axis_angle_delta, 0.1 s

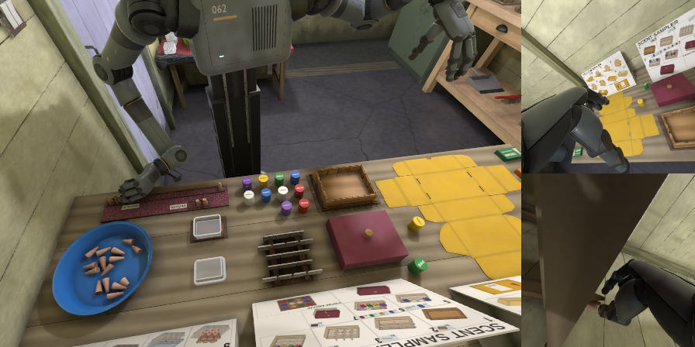R 205 -485 870, -9 -98 -18, 94 -14 31, 8, tips 16 29 123, 25 63 125, 6 43 71, -13 40 64. L 371 420 1226, 1 0 -100, -98 -17 -1, 96, tips 17 13 122, 29 -106 123, 6 -107 125, -18 -107 121. Base. Camera 796 -207 1551, -59 21 -78, 35 94 -1

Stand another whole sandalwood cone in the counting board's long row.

right position: 1.1 -0.2 3.0; rotation: 0.95 -0.10 -0.31 3.2; gripper: 0.8; thumb: 0.1 0.0 0.0; index: 0.0 0.1 0.0; middle: 0.0 0.0 0.3; ring: 0.0 0.0 0.2
left position: 0.0 0.0 0.0
base: 0.0 0.0 0.0
